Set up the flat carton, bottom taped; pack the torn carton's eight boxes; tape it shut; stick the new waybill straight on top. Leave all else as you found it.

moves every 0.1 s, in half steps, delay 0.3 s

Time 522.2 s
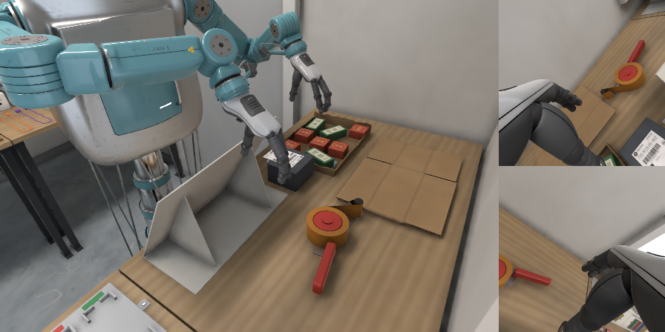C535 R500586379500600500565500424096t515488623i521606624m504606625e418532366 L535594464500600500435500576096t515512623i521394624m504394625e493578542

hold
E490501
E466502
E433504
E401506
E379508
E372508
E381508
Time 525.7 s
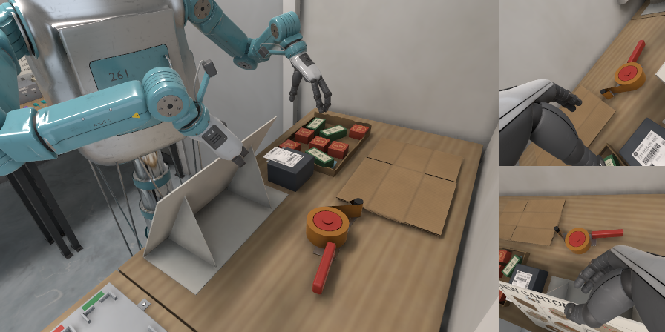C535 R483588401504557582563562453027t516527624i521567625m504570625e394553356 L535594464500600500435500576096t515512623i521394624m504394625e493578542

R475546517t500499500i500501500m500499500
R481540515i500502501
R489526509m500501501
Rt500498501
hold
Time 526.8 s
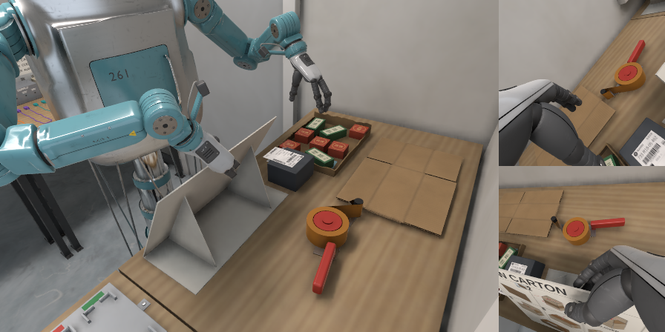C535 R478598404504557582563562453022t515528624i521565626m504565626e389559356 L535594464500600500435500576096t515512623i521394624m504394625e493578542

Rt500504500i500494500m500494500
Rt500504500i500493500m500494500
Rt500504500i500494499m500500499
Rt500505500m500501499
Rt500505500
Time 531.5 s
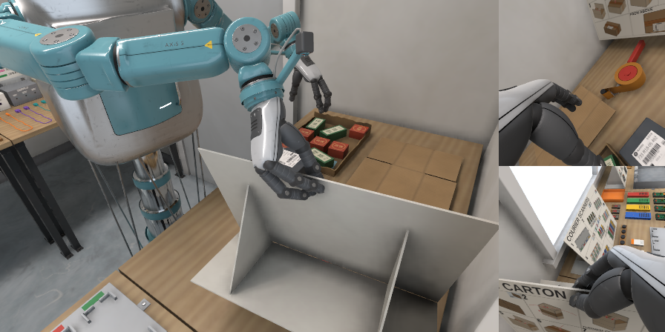C535 R518570339570568481444537426000t515540623i521551625m503554624e427533377 L535594464500600500435500576096t515512623i521394624m504394625e493578542

R480548455501512502500
R486566470501508502500
R490576485503504500500
R483568478509500493500
R471550459517500486500
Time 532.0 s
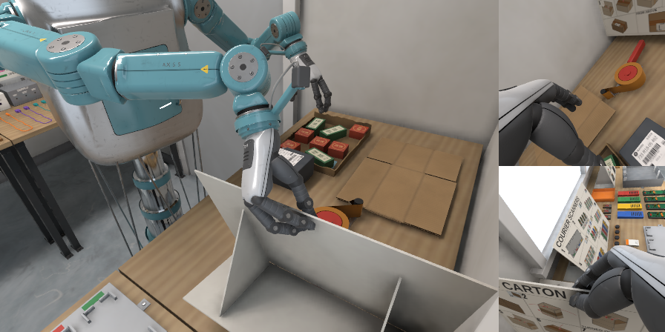C535 R513579328567570475437537432000t515540623i521551625m503554624e428536379 L535594464500600500435500576096t515512623i521394624m504394625e493578542

R464534452519500485500
R469522461517500486500
R478516472513500490500
R485510481509500493500
R491506489
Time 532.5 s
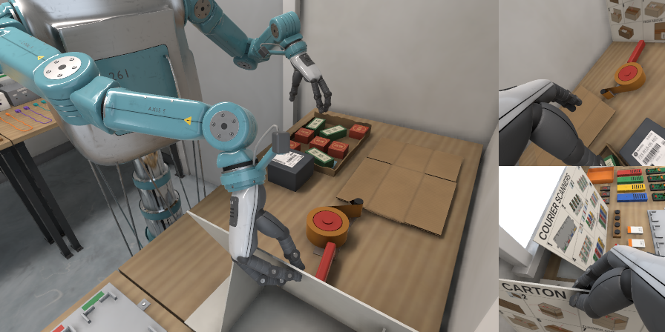C535 R507595320571567481438548437000t515540623i521551625m503554624e423543374 L535594464500600500435500576096t515512623i521394624m504394625e493578542

hold
hold
hold
hold
hold
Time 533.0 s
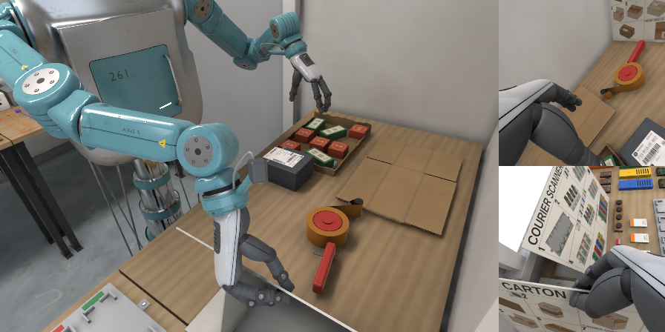C535 R504598315575564485441555441000t515540623i521551625m503554624e418545370 L535594464500600500435500576096t515512623i521394624m504394625e493578542

Li499500500m500507500
Li497500500m500533494
Li495500500m501555473
Li495500500m502551457
Lm502528461
Lm501509478
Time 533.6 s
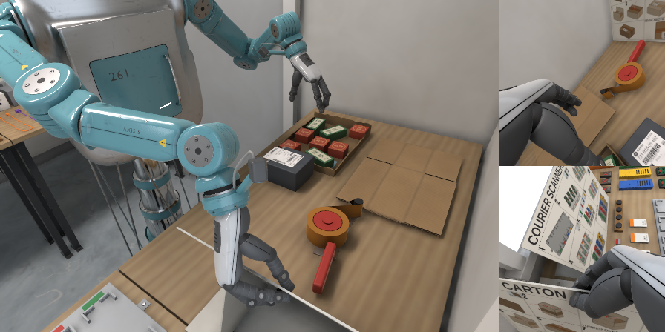C535 R504598315575565485441555441000t515540623i521551625m503554624e418545370 L535594464500600500435500576092t515512623i519394624m504416623e493578542

Lm501503491
Lm500501494
Lm500500496
hold
hold
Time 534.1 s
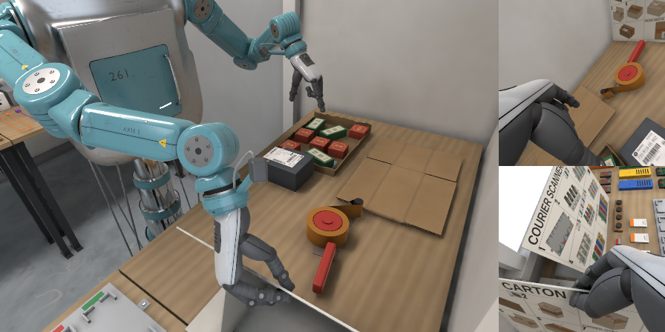C535 R504598315575565485441555441000t515540623i521551625m503554624e419545370 L535594464500600500435500576071t515512623i515395624m506457578e493578542

Rt506527488i498478489 L502500499i500502501
R500500500t503514495i499489496m501495498 L508496491t500494502i500511502
Rt500500499i501500500m500501500 L515494483t500489501i500517501
Rt500500499i500501500 L521490475t500489501
R500498500t500499500i500502500m500502500 L529488469t500489500i500509500
R495486494t500499500i499502500m500502500 L534486463502498499500t500490500i500504500
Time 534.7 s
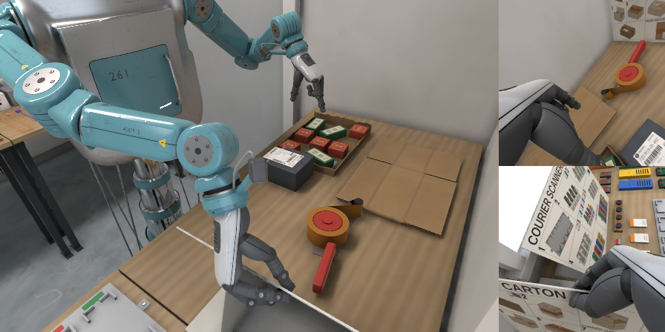C535 R504597315575564485441555441000t515539624i521551626m503554625e419545370 L536594463500600500435500576065t515510624i515402626m506457575e494577542

R490470487t500497500i500503499m500503500 L538484458i500510500m500500499
R484452480498496501500t500491500i500512499m500509500 L543480451500500497500t500499500i500501500m500499500
R483442478498490504500t500486501i500520499m500514500e474470470 L546478446500500497500t500499500i500501500
R491450492490472510500t501483501i500521500m500514500e474472470 L549478443t500498500i500496500
R502466509484454518500t501481500i500518500m501517500 L551478442500498497500
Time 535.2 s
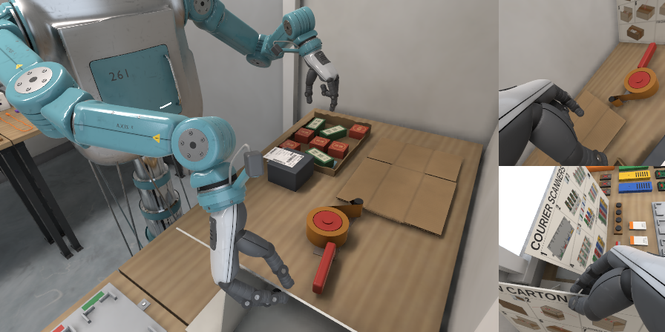C535 R503593314575565486441555441006t514536624i521555625m503559625e417544368 L545591454500600501435499576041t515494625i515418625m506457574e505574534

R509476521480444523500t500483500i500513500m501516500 L553478441m500501500
R509476524479440525500t500489500m501511500 L553478441
R507478525477440526500 L551480442500500497500
R506480523477442526500 L551478442
R506480523477442526500 L551478442499498496500
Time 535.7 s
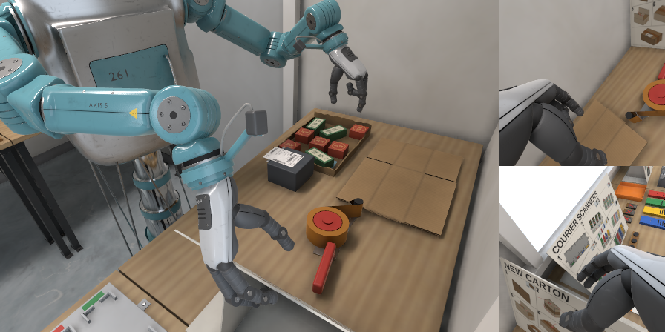C535 R502583315567574502460539417057t515511624i521583625m504583625e412539362 L558585439502600502434499575041t515492625i515415625m506456575e517570518

R506480523477442529500 L551478442
R503480523475444530500 L549480443500498497500
R503482523475444530500 L548480444
R500484523476444531500e507474502 L545482447500500497500
R500484523476446531500 L541484452500500497500
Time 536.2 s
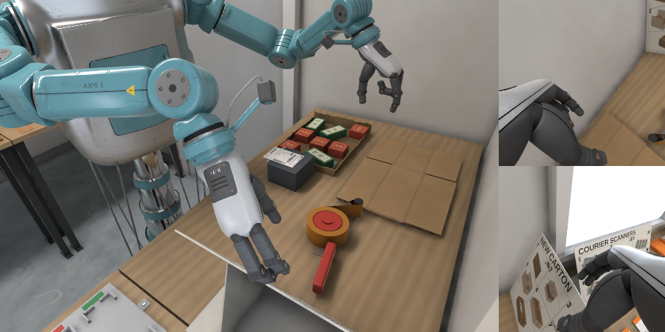C535 R502578322542590514503514401062t515508624i521585625m504586625e410535360 L572579423504600503433500574041t515492625i515415625m506457574e523564498

R500484520478452527500 L536486459
R499488518481458525500 L530488466
R497490512485466522500 L523490471
R497492510488474517500 L520492477500498497500
R499494506495486509500 L512496486
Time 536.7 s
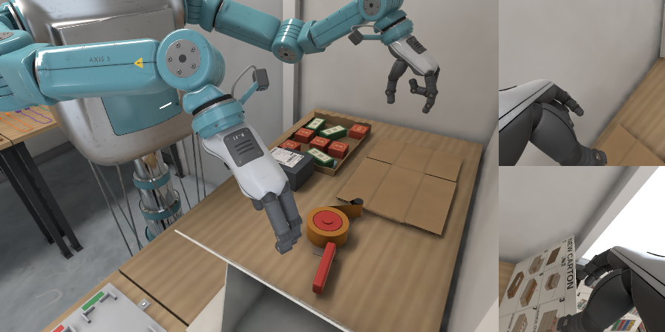C535 R501574327511599506547500412062t515508624i521585625m504586625e412529361 L583574411504600504433500574041t515492625i515415625m506457574e525555481

R500498503
R500500500500500500500
hold
hold
R500500500 B499506503
B498517507
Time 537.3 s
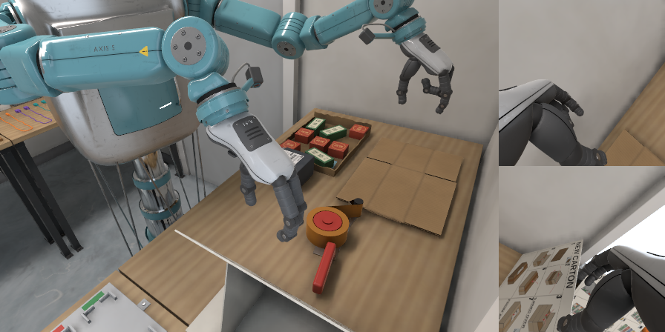C535 R500573329500600500561500420062t515508624i521585625m504586625e413528362 L587573407506600505432500574041t515492625i515415625m506457574e525550475

B496530512
B494541516
B493549520
B492556522
B491561524
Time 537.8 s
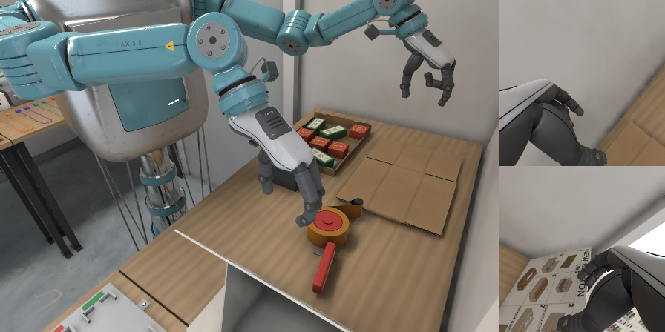C535 R510573337500600500563500422062t515508624i521585625m504586625e420528367 L594573418506600505430500572041t515492625i515415625m506457574e530550482

B491563526
B491563526
B491561525
B492556523
B493549520
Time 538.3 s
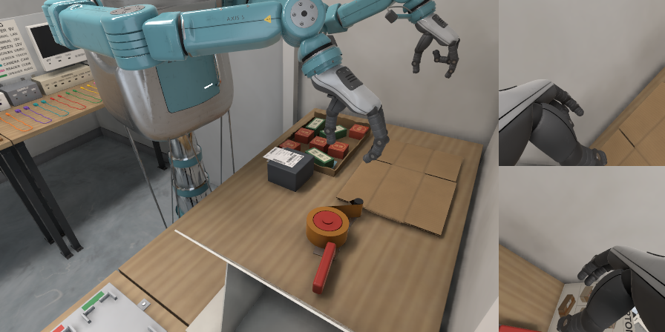C535 R542573373500600500569500428062t515508624i521585625m504586625e448528393 L619573461505600505424501565041t515492625i515415625m506457574e548550517

B494540516
B496530512
B498518508
hold
hold
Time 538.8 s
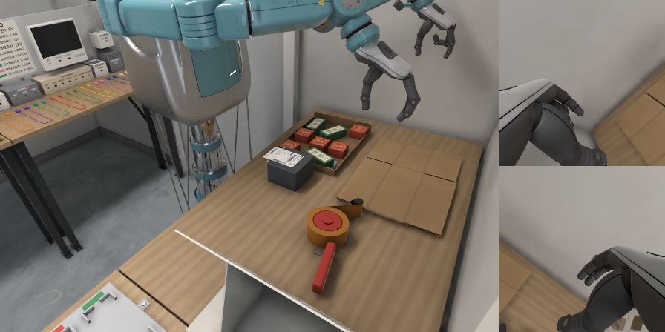C535 R567573405500600499575500433062t515508624i521585625m504586625e473528419 L637573498504600505419501559041t515492625i515415625m506457574e562550551

hold
hold
hold
hold
hold
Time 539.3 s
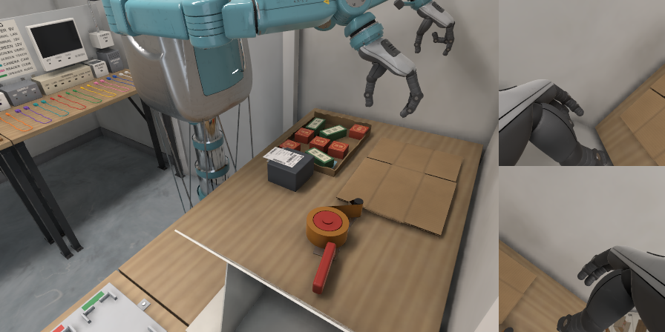C535 R569573407500600500575500434062t515508624i521585625m504586625e477528423 L638573501505600506419501558041t515492625i515415625m506457574e564550556

hold
R500502500 L500504500
R501510502e502520499 L501512502e501512497
R500522500e501540497 L500522500e501526497
R500534500e503552496 L501530497e503538496
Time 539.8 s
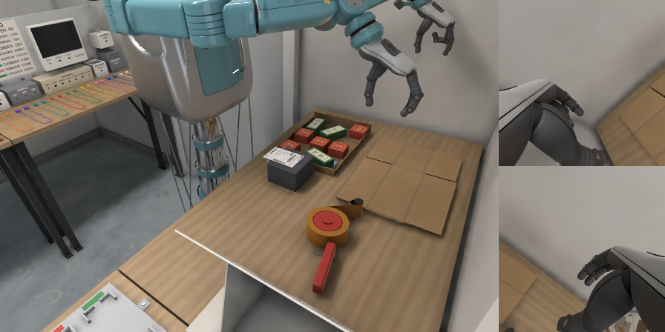C535 R569573408500600500575500434062t515508624i521585625m504586625e477528423 L638573502505600506419501558041t515492625i515415625m506457574e564550556

R501540497e504558494 L501538497e503544496
R502548499e504562494 L500548500e504550498
R500550500e504560494 L500550500e502552499
R500544500e504556494 L501544502e504548500
R500540500e504552494 L500540500e504546500
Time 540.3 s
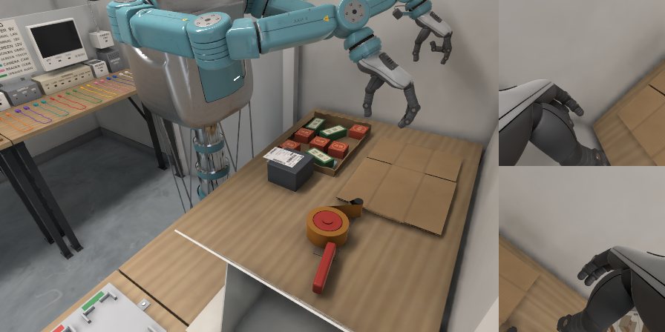C535 R569580408500600500575500434062t515508624i521585625m504586625e477538422 L638580502505600505419501558041t515492625i515415625m506457574e564557555

R500538500e504548494 L500538500e506544499
R500536500e503546492 L500536500e506542499
R500536500501500502500e503546492 L500536500e506542499
R500538500e505548493 L500538500501500502500e506544499
R502542499e504554491 L500542500e506548499
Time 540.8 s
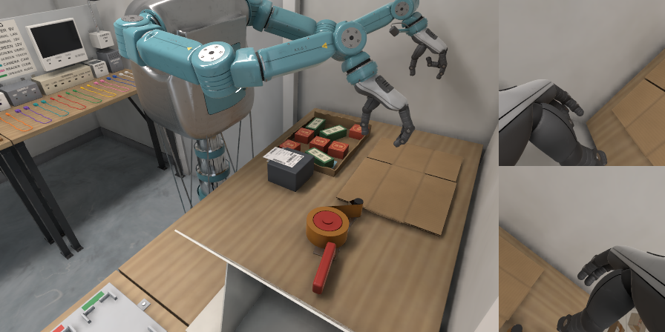C535 R569592408500600500575500434062t515508624i521585625m504586625e478553420 L638592502505600506419500558041t515492625i515415625m506457574e565570556

R502546499e504558489 L502544499e507552501
R500548500e504562489 L502546499e507554501
R500546500e504562489 L500546500e507556501
R500546500e504560489 L500546500e505556502
R500546500e504560489 L500546500e505554502
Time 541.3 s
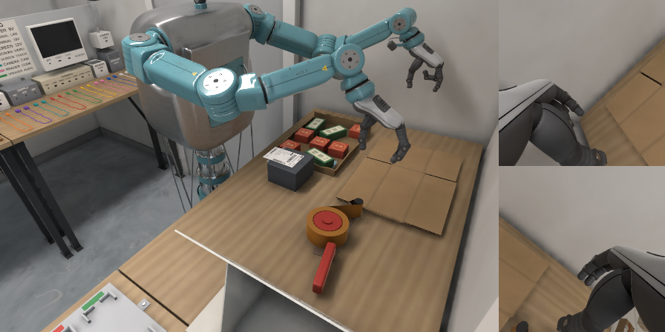C535 R570604408500600500575500434062t515508624i521585625m504586625e479566418 L638604502504600506419500558041t515492625i515415625m506457574e567583556

R500542500e504558489 L500542500e507552501
R500544500e504558491 L500544500e507554501
R500542500e504558491 L500544500e507554501
R500542500e506558490 L500542500e507552501
R500544500e506560490 L500542500e507552501
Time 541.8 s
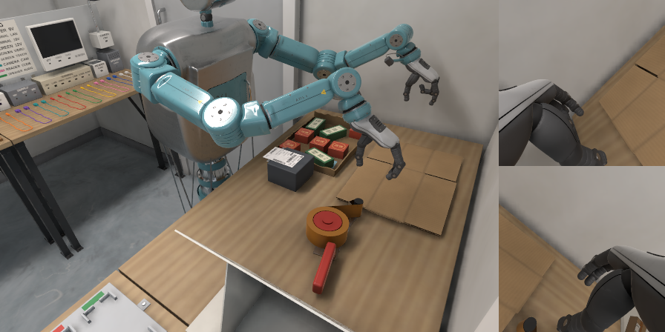C535 R569615408500600500575500434062t515508624i521585625m504586625e480582415 L638615502504600506419500558041t515492625i515415625m506457574e569597556

R500544500e507562492 L500542500e507552501
R500542500e507562492 L500544500e508554503
R500540500e507562492 L500540500e508554503
R500536500e510562493 L498536501e509552500
R500526500e511556495 L498526501500500500500e511546499
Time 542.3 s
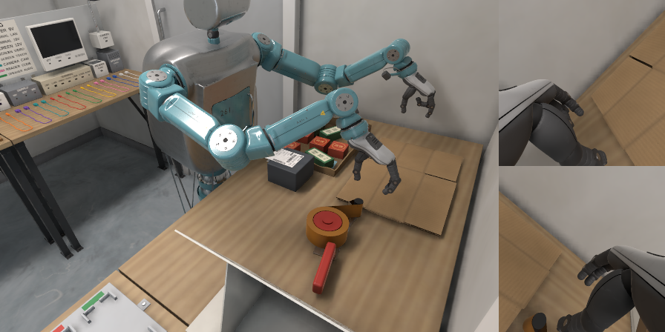C535 R569627408500600500575500434062t515508624i521585625m504586625e481598413 L638627502504600506419500558041t515492625i515415625m506457574e571612556

R499516503499500498500e509542500 L500516500e509532500
Re504526504 L501506502499500498500
R498500501
hold
hold
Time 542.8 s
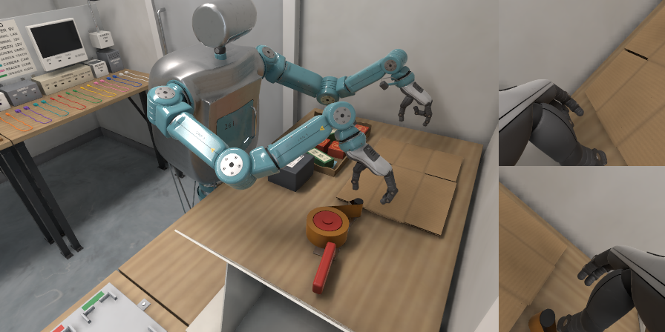C535 R569634408501600500575499434062t515508624i521585625m504586625e484613411 L638634502504600506419500558041t515492625i515415625m506457574e573624556

hold
hold
Le504490513
Le511476530
L500500500e513466540
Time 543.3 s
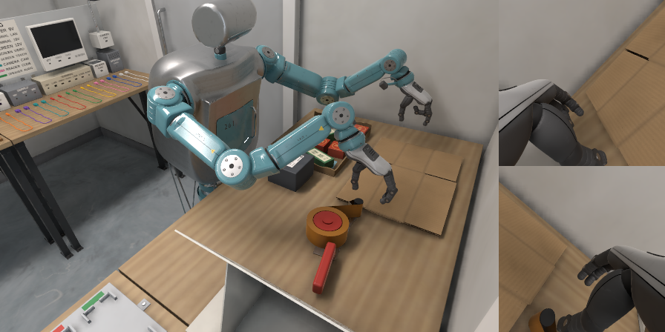C535 R569634408501600500575499434062t515508624i521585625m504586625e484614412 L638634502505600505419501558041t515492625i515415625m506457574e573624557

Le513462540
Le513460538
Le511458535
Le509456531
Le507456528
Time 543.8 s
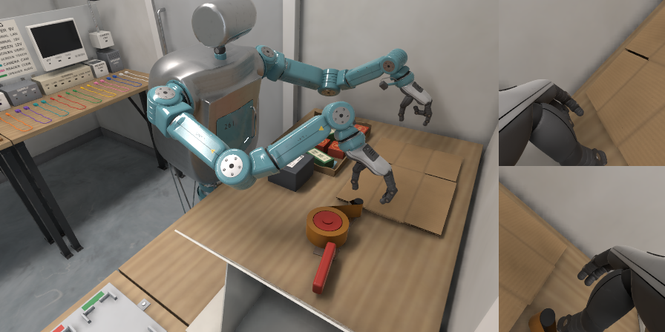C535 R569634408501600500575499434062t515508624i521585625m504586625e484614412 L638634502505600506419501558041t515492625i515415625m506457574e576618564

Le507458523
hold
hold
hold
hold
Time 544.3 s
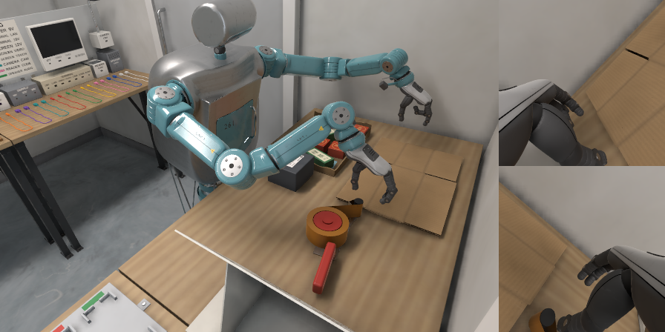C535 R569634408501600500575499434062t515508624i521585625m504586625e484614412 L638634502505600506419501558041t515492625i515415625m506457574e578606572

Re497486490
Re494470479
Re491460473
R500500500e489458474
Re491456478
Re494464483
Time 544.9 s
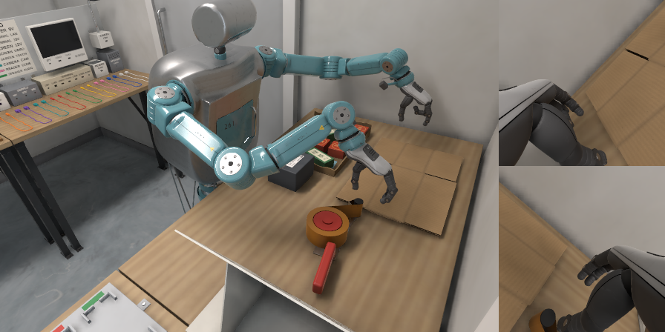C535 R569634408501600500575499434062t515508624i521585625m504586625e483611410 L638634502505600505419501558041t515492625i515415625m506457574e578606572

Le501494502
hold
L500500500
hold
hold
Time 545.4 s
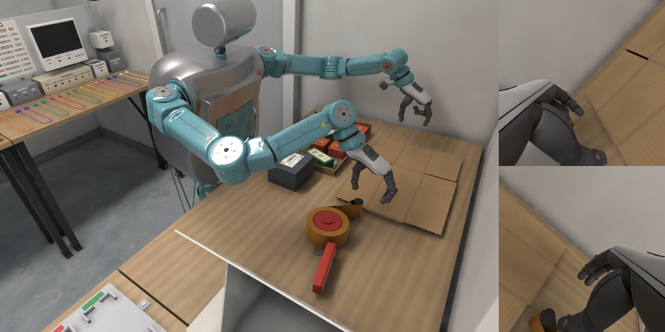C535 R569634408500600500575499434062t515508624i521585625m504586625e481602405 L638634502505600505419501558041t515492625i515415625m506457574e578605572

R516512487 L521512496
R535528476 L543526492
R548552471 L557550489501500502500
R548568471498498501500 L558568491
R530578480 L538580495
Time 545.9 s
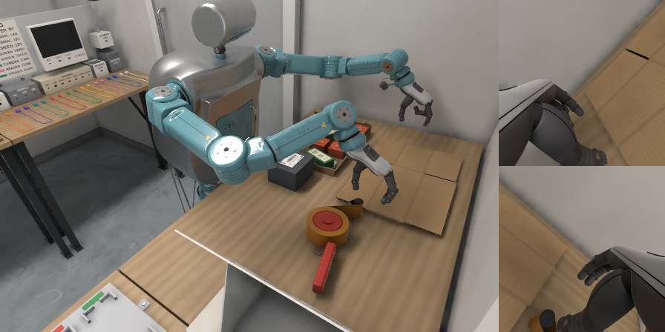C535 R570634407501600500575499434062t515508624i521585625m504586625e482602406 L640635502505600505419501558041t515492625i515415625m506457574e578605572

R510582493 L514582497
R500568500 L502568499
R500546500 L498548501
R500522500 L498524501
R500508500 L500508500
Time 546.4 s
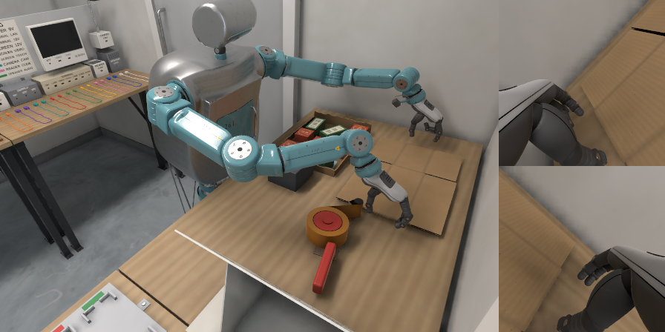C535 R579652401499600500576500435062t515508624i521585625m504586625e487608413 L650652500504600506419500558041t515492625i515415625m506457574e578610562

hold
hold
R501502502 L496504496496500502500
R501500502 L493500490490500507500
L493500490482500513500
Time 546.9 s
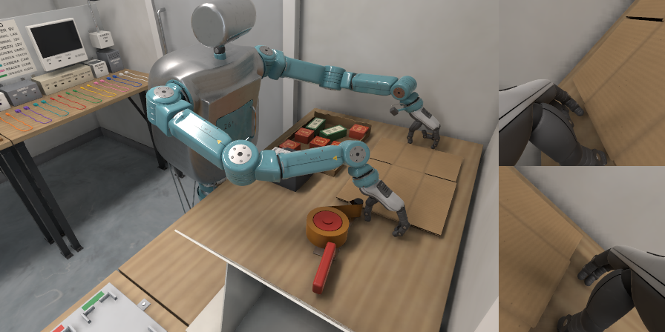C535 R579657401500600499576499435062t515508624i521585625m504586625e487611414 L650657500504600505419500558041t515492625i515415625m506457574e578613562

L494500492472500521500
L496502496462500528500
R502500504 L498502496455498531500
R507500510e506492504 L499506498457498530500t501500499
R513500518 L500508500464500527500
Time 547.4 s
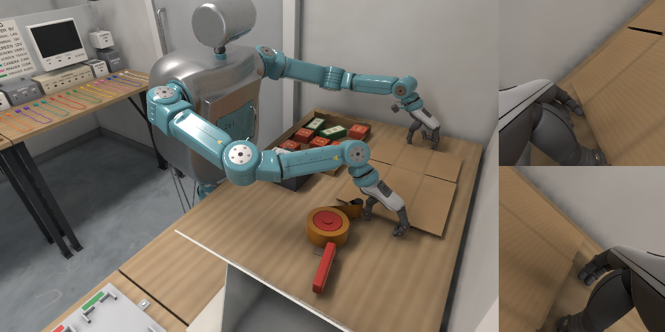C535 R579657402500600499576500435062t515508624i521585625m504586625e487611414 L649657498495600493419500558041t515492625i515415625m506457574e577614563

R512500514 L499506498479500515500
R505498506 Lt501500500
R503488505
R504476507t503500500 Lt502500501
R506468508i500501501
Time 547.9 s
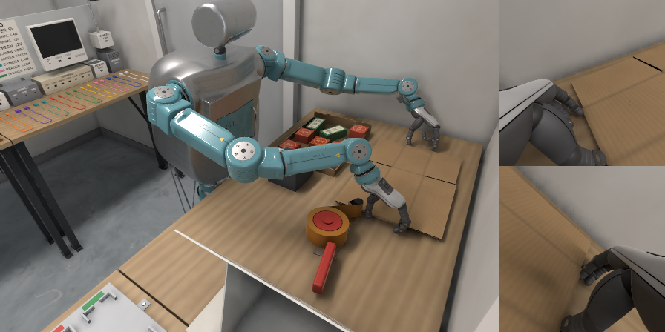C535 R581657404500600499576500435062t513508624i521585625m504586625e489609415 L648657496473588462418500558041t514492624i515415625m506457574e577615559

R507462510
R507458510t504499500 Lt503500500
R508456512t505499500i501500500
R510452515
R512446519t506499501
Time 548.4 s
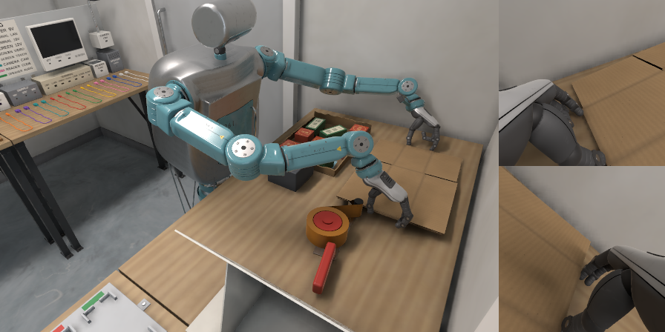C535 R581652404500600499575499434062t513509624i520586626m504586625e490607415 L648657496473588462418500558041t514492624i515415625m506457574e577615559

R514446524t507499501i502500500 Lt504500501
R518452527i502499500
R514472524t508499500
R510490520t505502500i501499500m500499500 Li502499501
Rt504507500i501496500m500497500 Lt506500500
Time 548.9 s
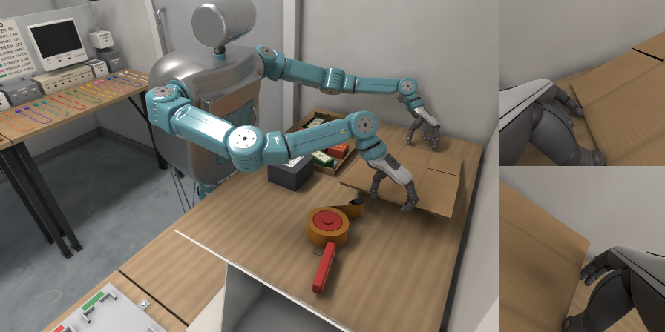C535 R583639406500600499575499434062t512509624i520586626m504586625e492601416 L648657497473588462418500558041t514492624i514415625m506457574e577615560

Rt503511500i500493500m500496500
Rt503507500i501494500m500498500 Lt503498500i501504500
Rt503502500i501497500 Lt502490500i501511499m500500497
Rt503498500i501500500m500501500 Lt501482499i501519498
R503488505t503496500i501501500m500502500 L492506488499502503500i502516498m500500497
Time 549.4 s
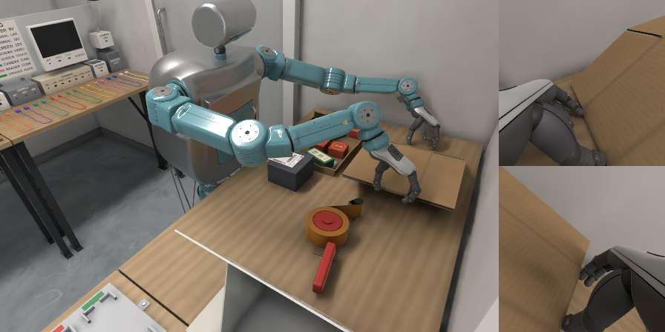C535 R584636409500600499575500434059t513511624i520585626m504584625e493599418 L648657497473588462418500558041t514492624i515414626m506457574e577615560

R504468507 L484506477496502504500t501490499i501505499m500500497
R503452505t503497500i501501500 L473506460494500505500t501500500i500496501m500500497
R498446501 L461506445492500506500t501506500i500492501m500500497e492516506
R494450496t503497500 L449506429490502507500t501508501i500492501m500500497
R490458494i501502500m500501500 L437506415488502508500t502509501i501492501
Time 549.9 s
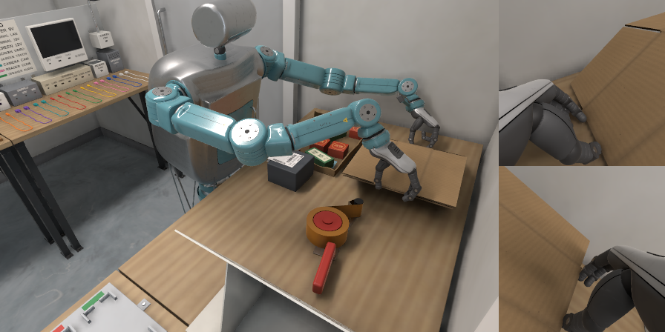C535 R584633409500600499575499434056t513513624i521583626m504584625e494597418 L647657495471587461418499558020t515478624i516430624m506457571e577616559

R493466495e493476490 L430508405483502511500t502508501m500499499
R498478501 L429510403475502517500t503507501i501494501m500499501
R507488510505498497500 L441504418472502521500t503506501i501496500m500500503
R516494523511500495500 L455490442474500520500m500500503
R529504539510500493500 L476474470471500519500i500498500m500500503
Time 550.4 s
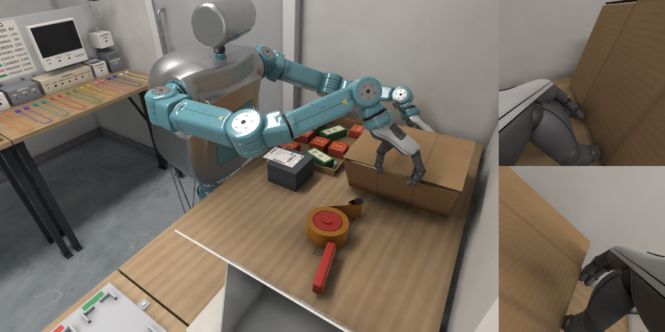C535 R582619407500600499575499434059t513511624i520584625m504585625e493590416 L635657479466581452418499557030t512484624i514421625m506457567e575621559

R541514555e529492544 L502464504463500525500t502502500i500498500m500500502
R545520563502500499500e532480555 L516468523462500528500m500500502
R541522555e529478557 L521478528467500523500
R529518539e520486544 L515486521475500517500t501502500i500499500m500500503
R516512523 L508494512484500513500t502502500i500499500
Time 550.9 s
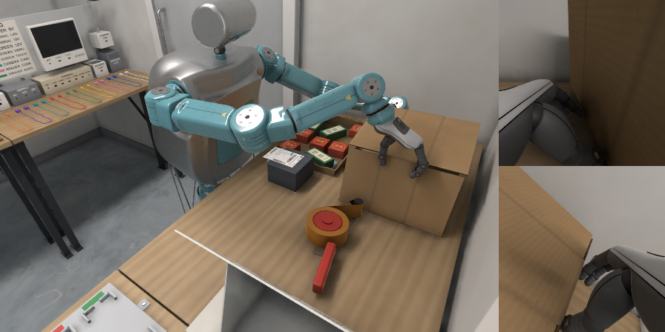C535 R588619415504600505576500435061t514510624i521585625m504585625e496589421 L625652466452558434419499558038t514490625i515416626m506456571e572627555

R503502501506500495500 L500504500499500503500i500498500
R487492479514500488500 L490510485513500491500t503502500i501498500
R470484459522500482500 L482518473528500479500
R459482445529500479500t501498500 L479528471536500473500
R453484438535500476500 L480532474541500470500
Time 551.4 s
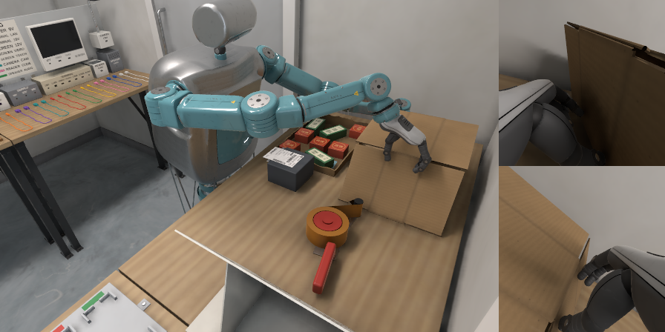C535 R594623424505600506576501435061t514509624i521585625m504585625e501586429 L629649471445538425419498558041t514492624i515415626m506456574e571627553

R455492437538500474500 L485528479543500470500t501500500i500501500
R458502443541500475500e427544434 L493514490536500478500t500499500
R464514451546502479500 L504496503526500494500t499499500
R477530462555504488500 L513474512512498519500
R487546475564506499500 L515452513496494549500
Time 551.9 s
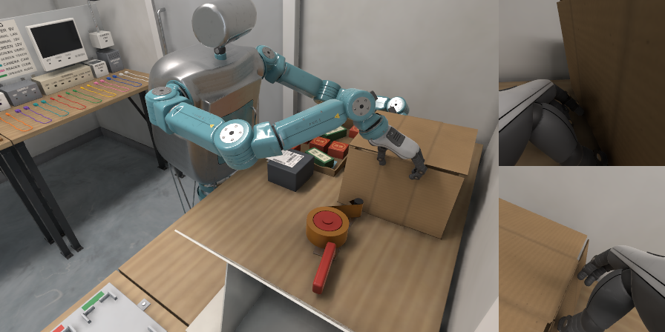C535 R585619411524591532576503435062t515508624i521585625m504585625e484595406 L624656465458570443419499558043t516493624i516414626m506456574e572626556

R496558487572512504500 L513438507485490568500
R499564494575518507500t500501500 L505430502484486575500
R499564498574522510500 L498440496486480574500
R499562503570524510500t499503501 L493460490488476569500
R501546506551520508500 L491480491492480551500
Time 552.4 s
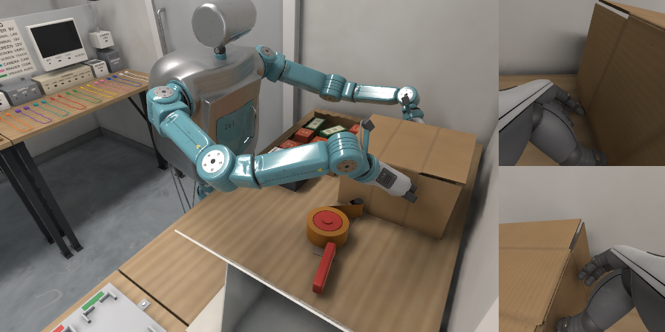C535 R580626404534561572573530439064t515506624i521585625m504585625e476606402 L626648466442560445421474555042t515492624i516415626m506456574e576617549

R502522504524512504500t500503500 L496492496497490526500
hold
Rt500506500 Li500503500
Rt500507500
R508502503498498501500 L497502495499500498500i501504500
